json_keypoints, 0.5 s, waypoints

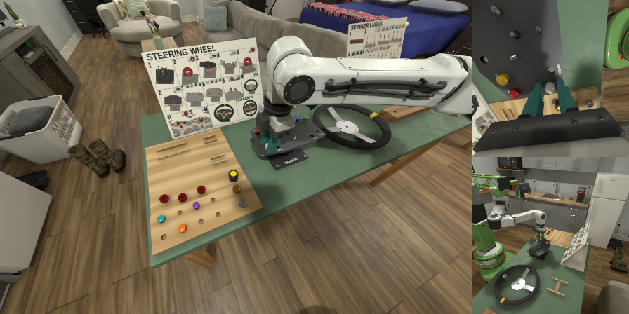R 774 -50 100, 0 0 -100, -100 0 0, 29. Base. Camera 512 166 446, 58 -24 -78, -39 -92 0
{"arm": {"points": [773.9, -50.1, 220.2, 798.7, -49.5, 100.2, 749.3, -49.6, 100.1]}, "base": [0.0, 0.0, 0.000]}

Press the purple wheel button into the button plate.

{"arm": {"points": [762.6, -3.2, 247.1, 790.0, -2.6, 127.1, 735.7, -2.7, 127.0]}, "base": [-0.1, 0.0, 0.000]}
